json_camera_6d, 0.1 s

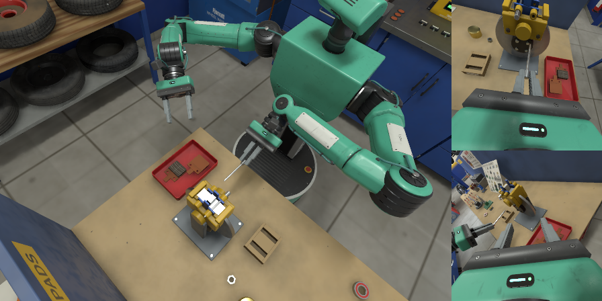R -146 -104 787, 15 99 -5, -98 15 16, 60. L 65 30 812, -60 78 15, -73 -62 28, 11. Base. Camera 909, 9 -50 -86
{"right": {"position": [-0.146, -0.104, 0.787], "rotation": [-0.164, -0.028, -0.986, -0.975, 0.154, 0.158], "gripper": 0.060}, "left": {"position": [0.065, 0.030, 0.812], "rotation": [-0.311, -0.054, -0.949, -0.734, -0.620, 0.276], "gripper": 0.011}, "base": [0.000, 0.000, 0.000]}

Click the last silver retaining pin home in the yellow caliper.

{"right": {"position": [-0.146, -0.104, 0.786], "rotation": [-0.164, -0.027, -0.986, -0.975, 0.154, 0.158], "gripper": 0.060}, "left": {"position": [0.059, 0.028, 0.775], "rotation": [-0.308, -0.064, -0.949, -0.735, -0.618, 0.280], "gripper": 0.000}, "base": [0.000, 0.000, 0.000]}
